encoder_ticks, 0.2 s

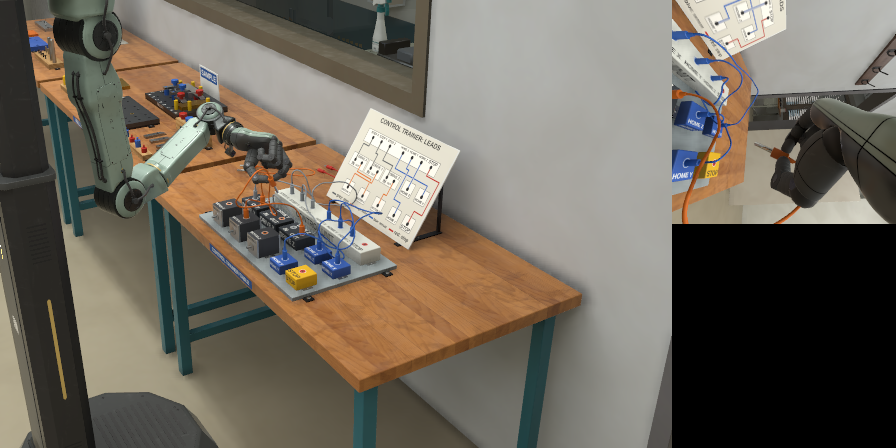R joints -21 -1 116 -76 -99 14, 472 -102 239, -24 -78 -58, 83 -48 30, 0, tips 23 42 129, 24 68 131, 8 54 75, -13 52 67. Torso joints 681. Base. Camera -434 -1842 1078, 48 76 -44, 85 -53 1
1812,2041,3366,1182,925,2208,0,23,42,129,24,68,131,8,54,75,-13,52,67,681,0,0,2048

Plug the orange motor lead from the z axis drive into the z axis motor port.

1794,2022,3378,1217,949,2139,0,24,50,125,25,61,128,8,54,75,-13,52,67,681,0,0,2048
